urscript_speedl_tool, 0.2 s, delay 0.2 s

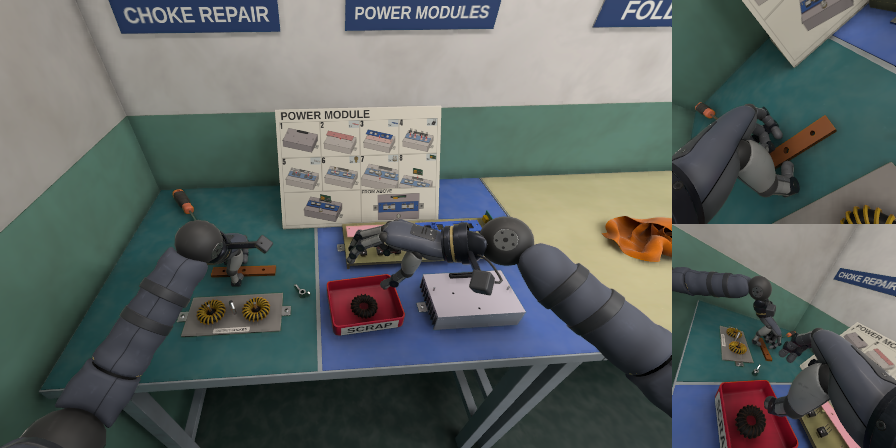R 62 436 379, -54 84 5, -76 -52 40, 61, tips 16 9 124, 24 85 126, 7 84 126, -10 40 66, -21 39 59. L -216 564 483, 0 100 -1, 3 0 -100, 21, tips 16 -21 107, 17 -71 108, 6 -44 74, -10 -40 66, -21 -39 60. Base. Camera 1386, 0 65 76, 100 0 0

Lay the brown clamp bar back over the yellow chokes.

speedl(in_tool([0.000, 0.000, 0.000, 0.00, 0.00, 0.00]), a=5) # right
rq_move(95) # right
set_thumb([0.000, 0.000, 0.000]) # right
set_index([0.000, 0.000, 0.000]) # right
set_middle([0.000, 0.000, 0.000]) # right
set_ring([0.000, 0.000, 0.000]) # right
set_little([0.000, 0.000, 0.000]) # right
speedl(in_tool([0.001, 0.003, 0.001, 0.00, 0.00, 0.00]), a=5) # left
rq_move(218) # left
set_thumb([0.000, -0.015, -0.005]) # left
set_index([0.001, 0.016, 0.000]) # left
set_middle([0.000, 0.000, 0.000]) # left
set_ring([0.000, 0.000, 0.000]) # left
set_little([0.000, 0.000, 0.000]) # left
set_base([0.000, 0.000, 0.00])
